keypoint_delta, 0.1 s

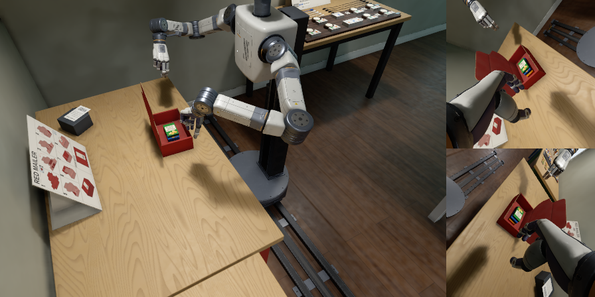R -327 811 1384, -25 97 -1, 35 8 -93, 48, tips 15 15 124, 24 78 126, 6 78 125, -10 40 66, -21 39 60. L -134 811 914, -20 96 -18, 41 -8 -91, 47, tips 15 -16 124, 23 -77 125, 6 -77 125, -10 -40 66, -21 -39 59. Base. Camera 1041, -1 71 71, 100 1 0

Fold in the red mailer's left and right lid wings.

R490493458471491469495495492t500500500i500500500m500500500r500500500l500500499 L465495521459491501492495501t500500500i501499500m500499500r500500500l500500500 B500500500
